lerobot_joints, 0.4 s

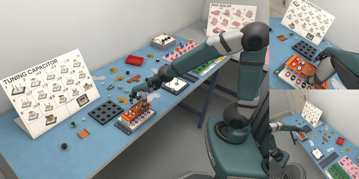R joints 19 2 133 8 23, 488 -121 96, 11 21 -97, 79 -61 -4, 35, tips 15 12 124, 15 81 126, 6 43 73. Torso joints 564. Base. Camera 454 678 797, 5 -80 -60, -100 -8 3
{"j1.pos": 19.2, "j2.pos": 1.9, "j3.pos": 133.3, "j4.pos": 8.2, "j5.pos": 22.9, "grip.pos": 37, "thumb_x.pos": 15.3, "thumb_y.pos": 12.2, "thumb_z.pos": 124.4, "index_x.pos": 15.4, "index_y.pos": 81.3, "index_z.pos": 125.6, "middle_x.pos": 6.3, "middle_y.pos": 43.3, "middle_z.pos": 73.3, "t1.pos": 563.8, "forward.pos": 0.0, "left.pos": 0.0, "turn_left.pos": 0.0}

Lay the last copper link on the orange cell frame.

{"j1.pos": 16.6, "j2.pos": 1.9, "j3.pos": 127.3, "j4.pos": 14.8, "j5.pos": 16.2, "grip.pos": 36, "thumb_x.pos": 15.4, "thumb_y.pos": 11.5, "thumb_z.pos": 124.3, "index_x.pos": 15.5, "index_y.pos": 81.0, "index_z.pos": 125.6, "middle_x.pos": 6.3, "middle_y.pos": 43.3, "middle_z.pos": 74.3, "t1.pos": 563.7, "forward.pos": 0.3, "left.pos": 0.0, "turn_left.pos": 0.0}
